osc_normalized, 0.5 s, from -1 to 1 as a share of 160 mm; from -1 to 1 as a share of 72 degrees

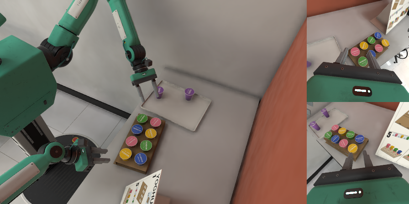R 516 41 155, 44 63 -64, 82 -58 0, 32. L 507 367 192, 64 -38 -67, -51 -86 1, 60. Base. Camera 912 -195 982, -37 53 -77, 83 56 -1

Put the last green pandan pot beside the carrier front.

done
